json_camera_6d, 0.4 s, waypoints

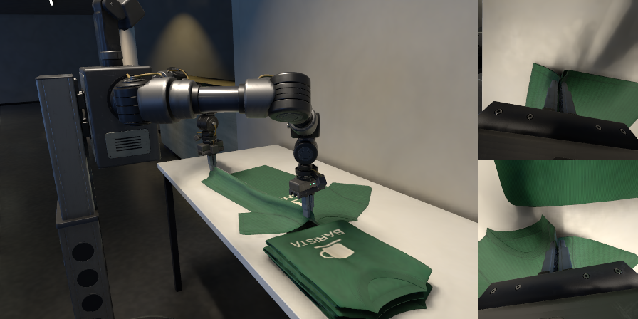R 221 169 1163, 10 95 31, -83 25 -49, 4. L -120 37 1667, 10 95 31, 83 -25 50, 6. Base. Camera 555, -4 -96 -28
{"right": {"position": [0.221, 0.169, 1.163], "rotation": [0.544, 0.211, -0.812, -0.834, 0.246, -0.494], "gripper": 0.004}, "left": {"position": [-0.120, 0.037, 1.667], "rotation": [-0.552, -0.207, 0.808, 0.828, -0.247, 0.503], "gripper": 0.006}, "base": [0.000, 0.000, 0.000]}

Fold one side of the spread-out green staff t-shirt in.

{"right": {"position": [0.227, 0.138, 1.161], "rotation": [0.530, 0.211, -0.821, -0.837, 0.283, -0.468], "gripper": 0.003}, "left": {"position": [-0.104, 0.004, 1.671], "rotation": [-0.533, -0.214, 0.819, 0.835, -0.290, 0.468], "gripper": 0.003}, "base": [0.000, 0.000, 0.000]}
